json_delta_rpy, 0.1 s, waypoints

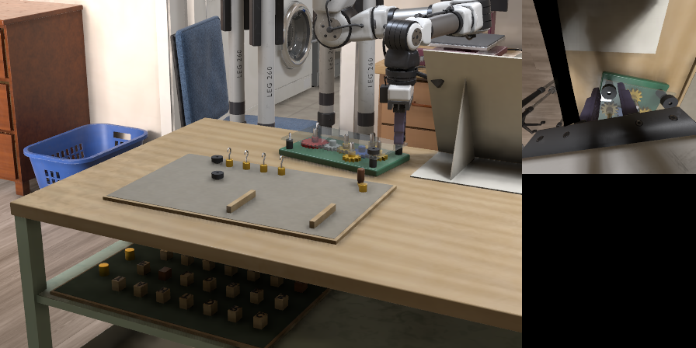R 714 -67 60, 1 1 -100, 83 -56 0, 31. Base. Camera 2339 -992 604, -89 33 -32, 35 94 -1

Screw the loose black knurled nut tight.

{"arm": {"position": {"x": 0.0, "y": -0.2, "z": 0.4}, "rotation": {"roll": -0.3, "pitch": 0.1, "yaw": 35.0}, "grip": 0.00}, "base": {"forward": -0.2, "left": 0.3, "turn_left": 0.0}}
